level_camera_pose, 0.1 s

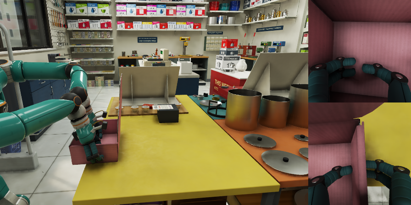R -202 416 663, 35 94 7, 13 2 -99, 22, tips 0 -23 129, 12 16 129, -12 16 129. L -256 433 831, 25 96 11, 13 8 -99, 12, tips 0 13 125, 12 -16 130, -12 -15 126. Base. Camera 1254, 0 29 96, 100 0 0
R449604416535594507513502401022t500500500i500500500m500500500 L436608458525596511513508401012t500500500i500500500m500500500 B500500500

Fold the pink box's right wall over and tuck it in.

R450605414534594505512501401007t500513494i500494497m500494497 L436612458524596512513509401017t500503504m500498504
